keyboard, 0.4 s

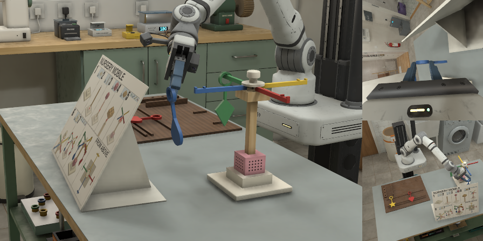R -12 299 1307, -11 59 -80, -19 78 59, 34. Base. Camera 1338, 0 27 96, 100 -1 0

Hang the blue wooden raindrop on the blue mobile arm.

> d23 r9 s29 k2 e1 j4 x10
